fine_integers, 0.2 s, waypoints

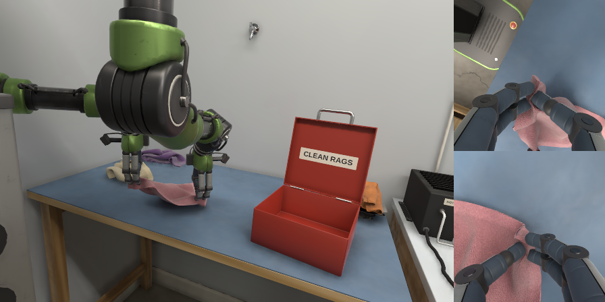R 426 -114 51, 2 0 -100, -63 -77 -1, 0, tips 0 -13 144, 12 4 146, -12 3 146. L 319 43 103, 2 0 -100, 90 44 2, 0, tips 0 11 145, 12 -2 147, -12 -4 147. Base. Camera -257 -481 397, 89 38 -25, 41 -91 7
42588,-11436,5119,-29490,10555,-278,0,0,-1264,14425,1152,354,14631,-1152,298,14626,31930,4307,10276,16538,26499,168,0,0,1141,14465,1151,-229,14682,-1151,-366,14678,0,0,0

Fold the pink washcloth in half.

42303,-12201,8310,-28997,11703,-522,0,0,990,13267,1152,-1563,13572,-1151,-1546,13620,32598,4660,12934,16894,26035,416,96,0,-1354,13112,1152,1806,13562,-1151,1641,13564,-50,51,3
